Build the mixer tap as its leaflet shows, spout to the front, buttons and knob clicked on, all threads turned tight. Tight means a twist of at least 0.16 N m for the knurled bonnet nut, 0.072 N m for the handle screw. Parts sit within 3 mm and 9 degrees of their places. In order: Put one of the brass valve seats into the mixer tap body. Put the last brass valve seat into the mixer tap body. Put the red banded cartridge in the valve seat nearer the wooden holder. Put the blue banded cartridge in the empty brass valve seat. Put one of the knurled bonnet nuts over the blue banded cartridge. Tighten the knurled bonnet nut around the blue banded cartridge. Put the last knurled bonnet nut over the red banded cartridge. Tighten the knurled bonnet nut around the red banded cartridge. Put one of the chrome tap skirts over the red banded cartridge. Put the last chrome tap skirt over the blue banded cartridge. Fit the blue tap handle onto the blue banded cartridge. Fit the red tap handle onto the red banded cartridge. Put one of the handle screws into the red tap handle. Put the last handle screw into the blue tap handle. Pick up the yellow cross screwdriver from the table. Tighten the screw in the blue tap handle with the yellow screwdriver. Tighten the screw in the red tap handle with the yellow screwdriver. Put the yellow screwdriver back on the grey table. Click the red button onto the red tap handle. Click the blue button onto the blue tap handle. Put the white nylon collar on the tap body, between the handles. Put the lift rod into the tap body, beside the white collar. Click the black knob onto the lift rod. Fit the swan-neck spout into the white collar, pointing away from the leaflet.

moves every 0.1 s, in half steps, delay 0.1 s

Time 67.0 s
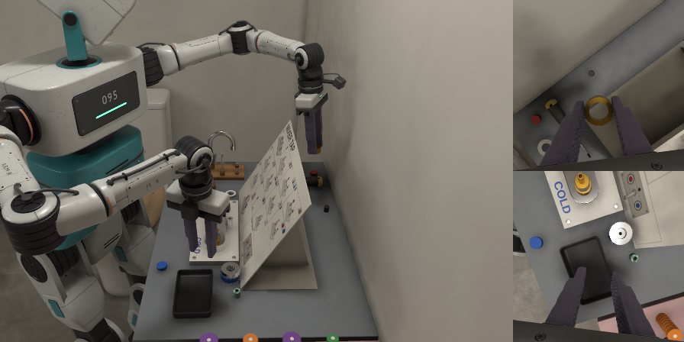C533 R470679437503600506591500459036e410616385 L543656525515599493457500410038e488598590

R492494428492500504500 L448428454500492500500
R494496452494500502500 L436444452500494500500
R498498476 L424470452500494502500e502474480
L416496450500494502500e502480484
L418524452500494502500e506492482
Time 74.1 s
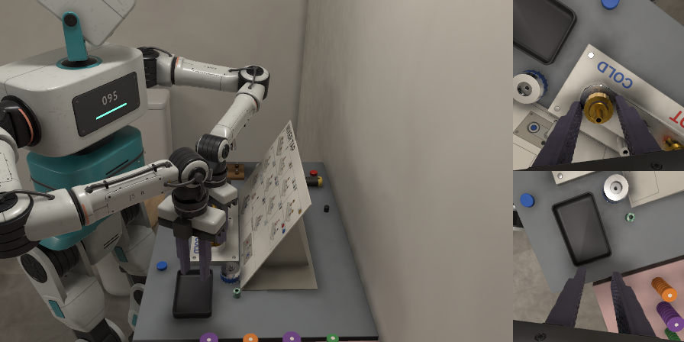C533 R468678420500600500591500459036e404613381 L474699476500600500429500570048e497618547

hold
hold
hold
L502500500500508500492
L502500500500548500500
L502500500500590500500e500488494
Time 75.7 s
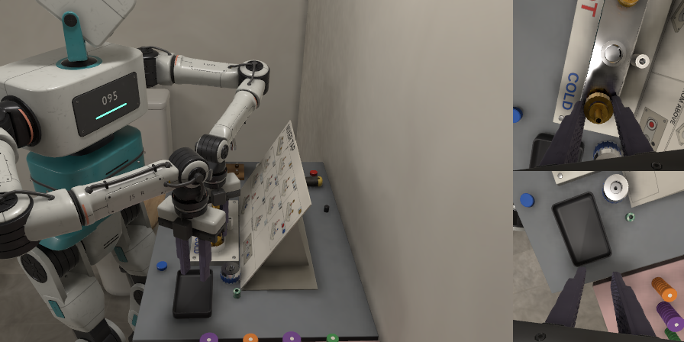C533 R468678420500600500591500459036e404613381 L474699476500600500595500532039e498614545

L500500500500614502500
L502500500500614502500
L502500500500614502500
L502500500500614502500
L502500500500614502500e500490496
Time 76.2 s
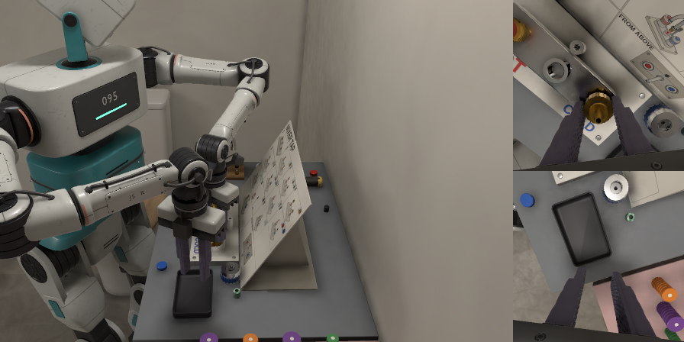C533 R468678420500600500591500459036e404613381 L474699476500600500573500432039e498612545

L502500500500612500500
L502500500500612500500
L502500500500614500500
L502500500498614500500
L502500500498614500500e500492500
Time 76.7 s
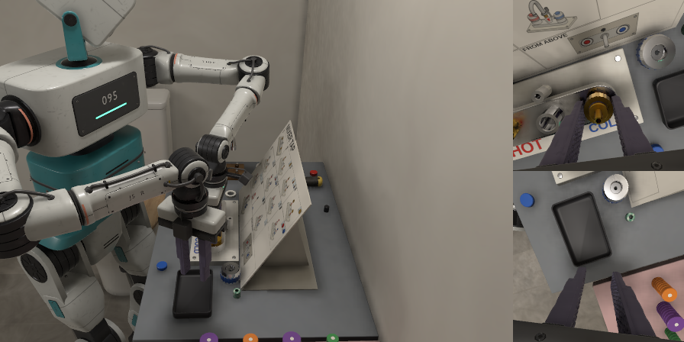C533 R468678420500600500591500459036e404613381 L474700476500600500476500403039e498610544

L502500500498614500500
L502500500498614500500
L502500500498614500500
L502500500498606500510
L500500500500566500500
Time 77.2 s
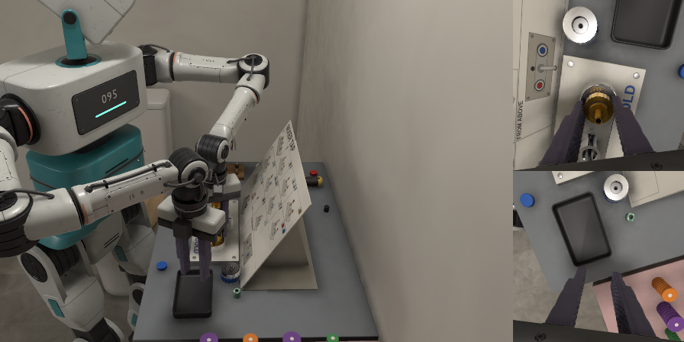C533 R468678420500600500591500459036e404613381 L474700476500600500403500475039e497609544

L500500500500524500500
hold
hold
L500500500
hold
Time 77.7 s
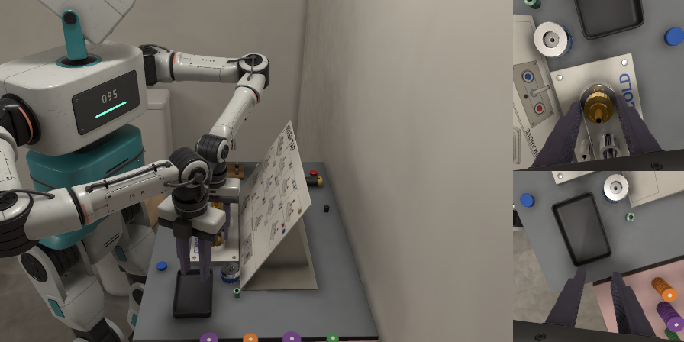C533 R468678420500600500591500459036e404613381 L474700476500600500400500505049e497609544

hold
L500498500500452500500
L500498500500404500500e500498502
L500498500500386500500
L500500500500384500500
L500500500500384500500
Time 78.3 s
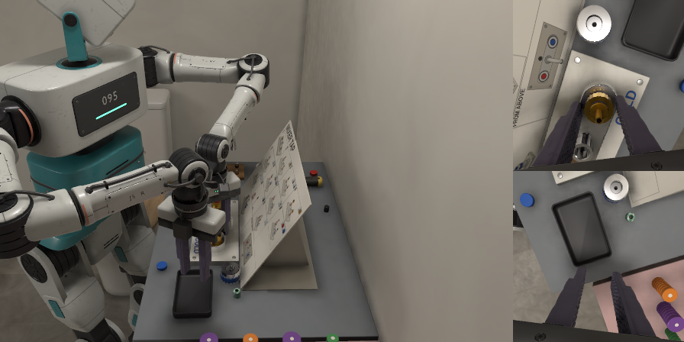C533 R468678420500600500591500459036e404613381 L474699476501600500419500441049e497609544

L498500500500386500500e500504500
L500500500500386500500
L500500500500384502500
L500500500500384502500e502504500
L500500500502386500500
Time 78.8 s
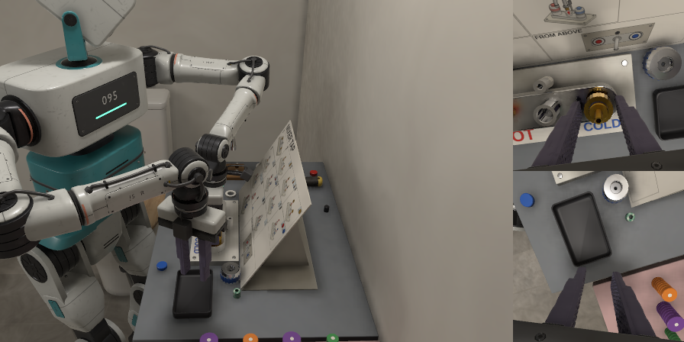C533 R468678420500600500591500459036e404613381 L474699476500600500515500401049e498611545

L500500500502386500500
L500500500500384500500
L500500500500384500500
L500500500500386500500e500504502
L500500500500384498500
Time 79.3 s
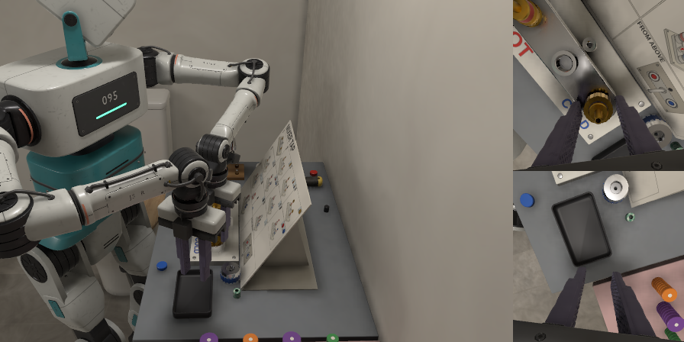C533 R468678420500600500591500459036e404613381 L474699476500600500594501467049e498613545

L500500500500384500500
L500500500500386500500e500506502
L500500500502386500500
L500500500502384500500
L500500500500384500500
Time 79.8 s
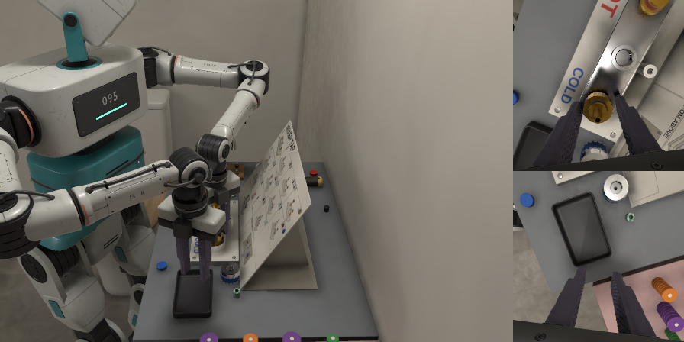C533 R468678420500600500591500459036e404613381 L474699476500600500573500568049e498614546

L500500500500384500500e500506504
L500500500500394500484
L500502500500434500500
L500502500502476500500
L500500500
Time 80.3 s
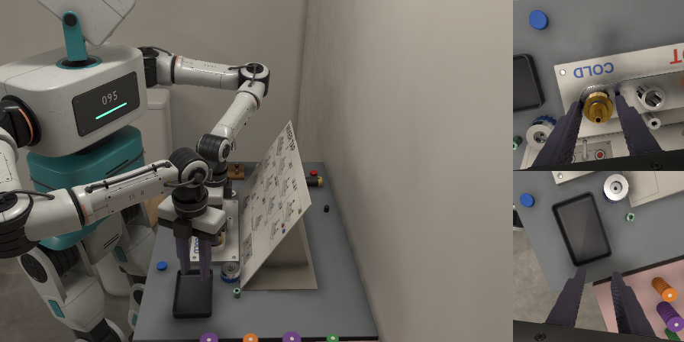C533 R468678420500600500591500459036e404613381 L474699476500600500498500600040e498616547

hold
hold
L500498500500508500492
L500498500500548500500
L500498500500592500500e500488494
L500498500498612500500
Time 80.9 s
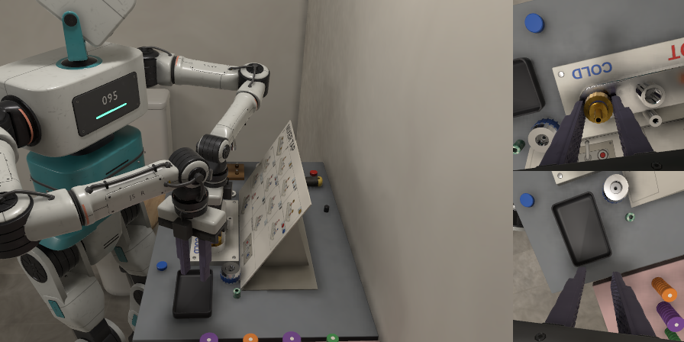C533 R468678420500600500591500459036e404613381 L474699476500600500512500599039e498616546

L500498500498614500500
L500498500498616500500
L500498500498616500500e500488498
L500498500500616500500
L500498500500616500500
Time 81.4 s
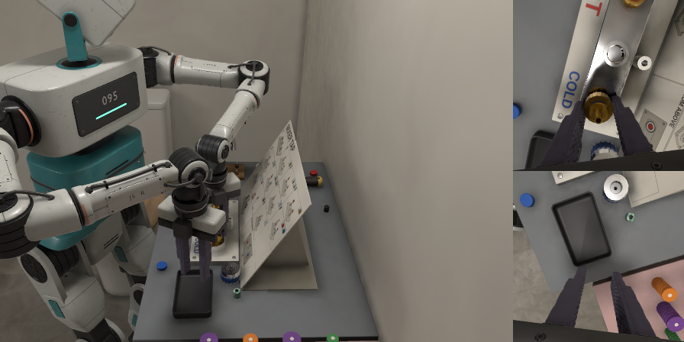C533 R468678420500600500591500459036e404613381 L474700476500600500593500536039e498613545

L500498502500614502500
L502498502500614502500
L502498502500616500500e500490498
L502498500500616500500
L502498500500614500500
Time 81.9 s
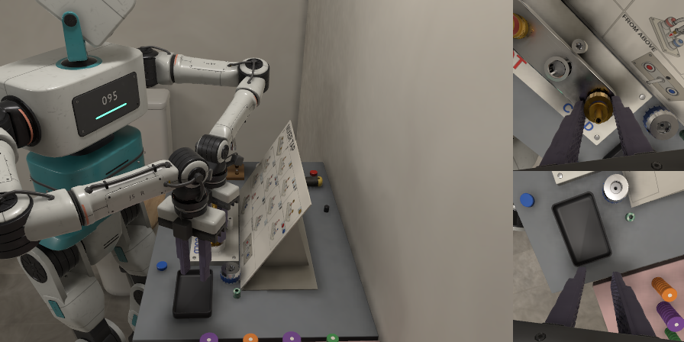C533 R468678420500600500591500459036e404613381 L474700476500600500575500434039e498612545

L502498500500614500500
L502498500500616500500e500490500
L502498500500616500500
L502498500500616500500
L502498500498616500500
